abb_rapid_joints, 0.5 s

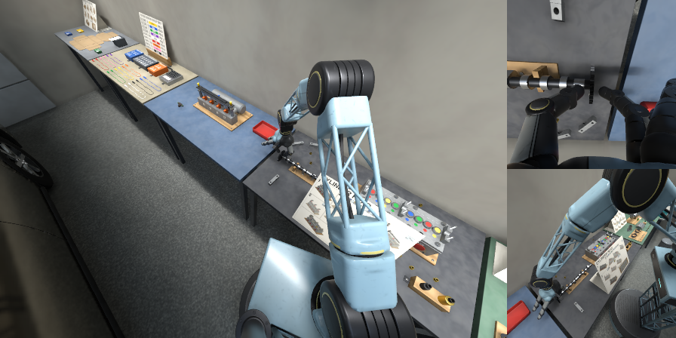R joints -26 54 0 89 -5 35 -39, 747 320 86, 6 -2 -100, 36 93 0, 25, tips 0 -25 176, 30 125 157, 0 23 178, -30 122 159. Torso joints 638. Base. Camera 8 229 939, 54 20 -82, 35 -94 0
MoveAbsJ [-25.7,53.6,0.2,88.5,-4.6,35.3,-39.4], vmax, fine, tool0;
g_MoveTo 25.3;
Set_thumb [0.0,-25.3,175.5];
Set_index [30.3,124.6,157.2];
Set_middle [0.0,23.4,178.0];
Set_ring [-30.3,122.2,159.3];
Set_torso [638.1];
Set_base [0.0,0.0,0.0];

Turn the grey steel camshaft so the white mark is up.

MoveAbsJ [-36.6,51.9,-9.9,95.5,-9.5,23.8,-29.4], vmax, fine, tool0;
g_MoveTo 25.7;
Set_thumb [0.0,-25.4,175.5];
Set_index [30.3,124.6,157.4];
Set_middle [0.0,23.7,178.1];
Set_ring [-30.3,125.3,156.2];
Set_base [-0.1,0.0,0.0];
